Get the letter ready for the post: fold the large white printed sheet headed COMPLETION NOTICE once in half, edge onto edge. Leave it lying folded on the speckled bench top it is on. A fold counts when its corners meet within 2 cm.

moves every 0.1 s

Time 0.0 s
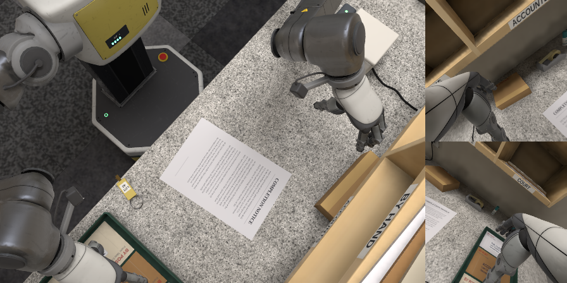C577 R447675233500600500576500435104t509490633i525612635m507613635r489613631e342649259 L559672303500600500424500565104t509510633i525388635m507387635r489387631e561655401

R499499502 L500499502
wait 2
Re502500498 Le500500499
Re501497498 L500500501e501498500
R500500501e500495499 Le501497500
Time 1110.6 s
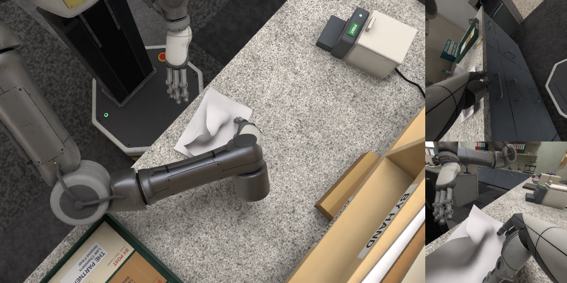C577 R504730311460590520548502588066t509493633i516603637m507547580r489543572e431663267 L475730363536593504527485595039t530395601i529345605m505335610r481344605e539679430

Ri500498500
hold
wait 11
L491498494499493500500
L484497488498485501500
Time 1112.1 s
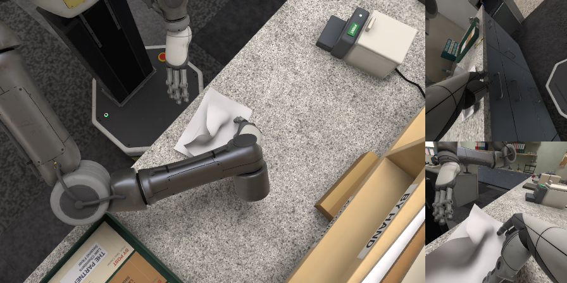C577 R504730311460590520548502588066t509493633i517603636m507547580r489543572e431663267 L474730363536593505524486596039t530396601i529345605m505335610r481344605e537681429

L481497486498481502500
L482497486499481502500e469525485
L485498487499482502500e470522485
L487499487498482501500e470520488
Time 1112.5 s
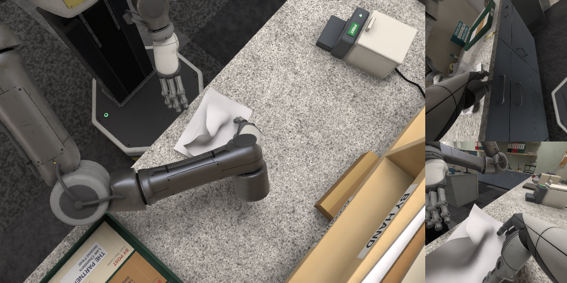C577 R503730311460590520548502588066t509493633i517603636m507547580r489543572e431663267 L467729357530595513497488599039t530396601i529345605m505335610r481344605e523692423

L489499488498482501500e470518490
L490499489498483501500e472515491
L495500486499485501500
L500500482499488500500
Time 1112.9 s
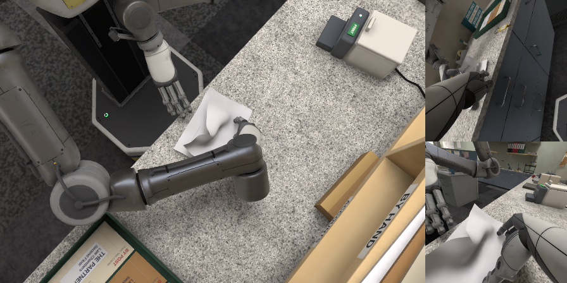C577 R503730311460590520548502588066t509493633i517603636m507547580r489543572e431663267 L463729351524595517473489596039t530396601i529345605m505335610r481344605e511699419

Ri499497500 L504501481500489500500
L507502481500490500500
Ri499497501 L506503487499491500500
L503503494499494499500
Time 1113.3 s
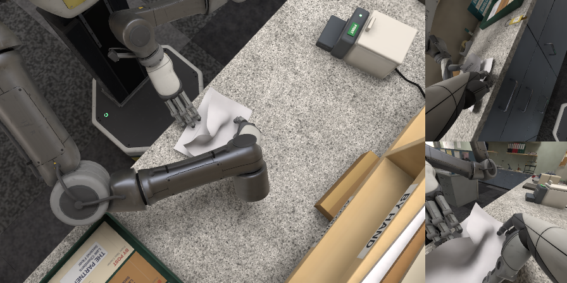C577 R503730311460590520548502588066t509493633i516603636m507547580r489543572e431663267 L466731344521595521458489590039t530396601i529345605m505335610r481344605e506701415

L501505499
Rt500501500i500497500 L500507500500499500500
Ri500498500 L500508501
Ri500499500 L500508501e504499501
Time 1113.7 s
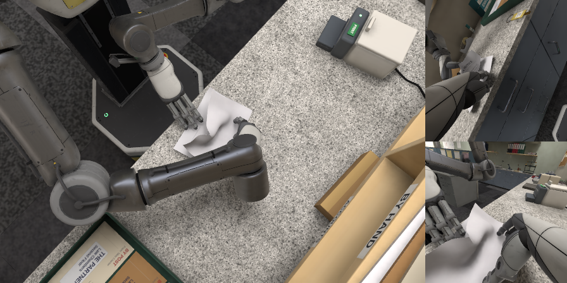C577 R503730311460590520548502588065t509493633i517603636m507547580r489543572e431663267 L466733343521595522456489589039t530396601i529345605m505335610r481344605e504701415

L500505501
hold
L500501501500500500500
Li501501500m501500501
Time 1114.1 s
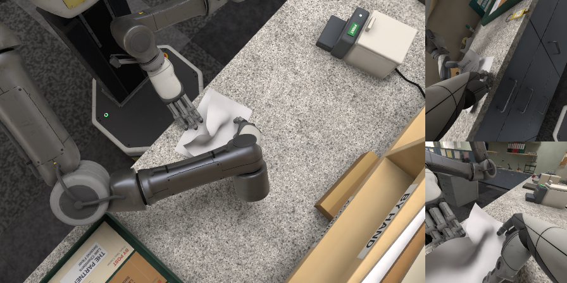C577 R503730311460590520548502588065t509493633i517603636m507547580r489543572e431663267 L466735343521596521456490589040t530396601i528345604m504334610r481344605e505701415

hold
Li501501501
hold
Ri499499500 Li501501502
hold
Lm501501501
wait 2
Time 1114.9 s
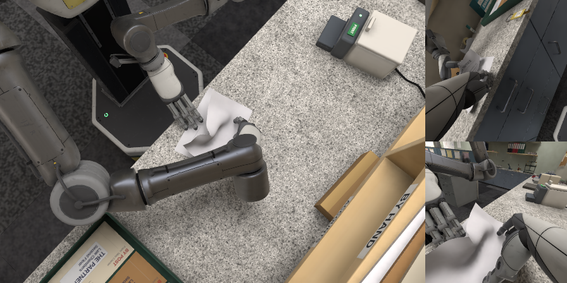C577 R503730311460590520548502588065t509493633i516603636m507547580r489543572e431663267 L466735343521596520456491589040t530396601i529345604m505334610r481344605e506701416

Lm500501501
Ri500499500
hold
Lm500502501
hold
Li502501501
hold
Ri500498501
hold
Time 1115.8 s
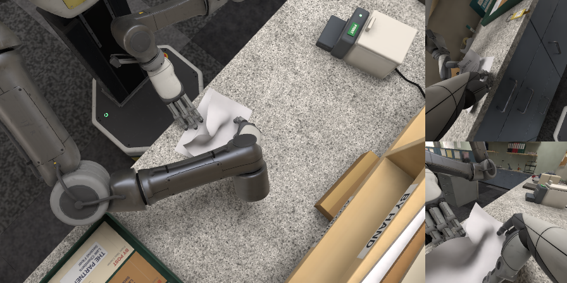C577 R503730311460590520548502588065t509493633i517603636m507547580r489543572e431663267 L466735343521596520456491589039t530396601i529345604m505335610r481344605e506701416

Lm500500501
hold
Ri499499500
Ri499500499
Ri499501499
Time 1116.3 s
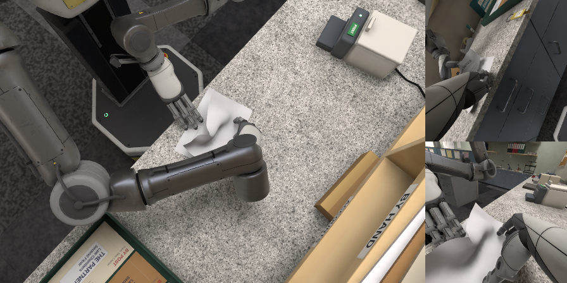C577 R503730311460590520548502588065t509494633i517603636m507547580r489543572e431663267 L466735343521596520456491589039t530396601i529345604m505335610r481344605e506701416

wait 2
Lm501500500
Ri500499500 Li501501501
R498499501502499499500 Lm500499500
R498496500507498497500i500498501
R497494499510498496500i500500501
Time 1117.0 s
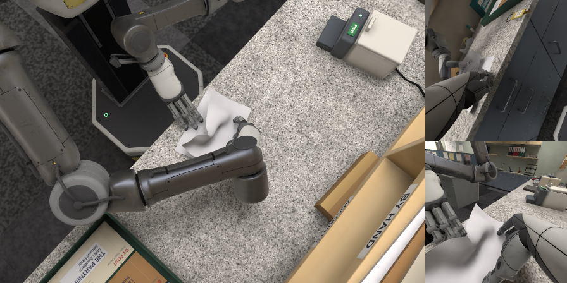C577 R503729311462590523546497589065t509494633i517603636m507547580r489543572e430664267 L466735343521596520456491589040t530396601i529345604m505334610r481344605e505701416

R497493499511498495500i500507499
R496494499511496496500i500509498
R496495500509493497500 Li501502502
R496496501506490498500i500503499 Lm500501500
